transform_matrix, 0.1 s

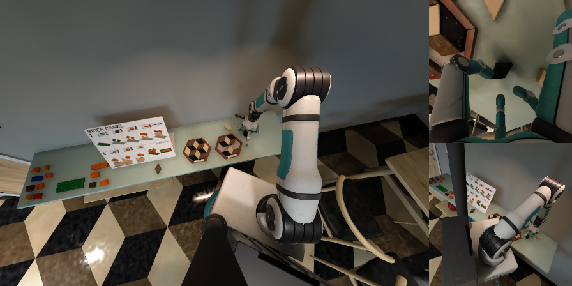R 545 198 59, 0 0 -100, 55 -83 0, 48, tips 0 -32 133, 113 -36 129, 19 26 133, -19 26 133, -113 -37 129. Base. Camera -2 213 937, 38 16 -91, 40 -92 0
matrix: 0.834 0.552 -0.002 0.545 0.552 -0.834 0.003 0.198 0.000 -0.003 -1.000 0.059; gripper: 0.048; thumb: 0.000 -0.032 0.133; index: 0.113 -0.036 0.129; middle: 0.019 0.026 0.133; ring: -0.019 0.026 0.133; little: -0.113 -0.037 0.129
base: 0.000 0.000 0.000

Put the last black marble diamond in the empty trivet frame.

matrix: 0.839 0.544 -0.004 0.544 0.544 -0.839 0.002 0.199 -0.002 -0.004 -1.000 0.059; gripper: 0.049; little: -0.113 -0.036 0.129
